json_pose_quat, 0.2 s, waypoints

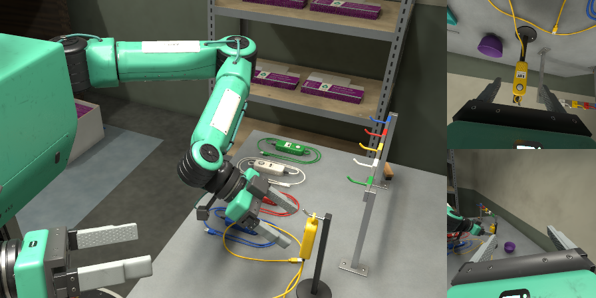R 533 -243 409, 78 62 -7, 58 -69 43, 110. L 655 95 183, 84 8 -53, -9 100 0, 87. Camera 758 -552 805, -28 77 -57, 94 35 1
{"right": {"position": [0.533, -0.243, 0.409], "rotation": [0.074, -0.621, -0.387, -0.677], "gripper": 0.110}, "left": {"position": [0.655, 0.095, 0.183], "rotation": [0.483, -0.039, 0.875, 0.024], "gripper": 0.087}}

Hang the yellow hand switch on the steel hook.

{"right": {"rotation": [0.074, -0.621, -0.387, -0.678]}, "left": {"position": [0.615, 0.091, 0.205], "rotation": [0.482, -0.040, 0.875, 0.024], "gripper": 0.107}}
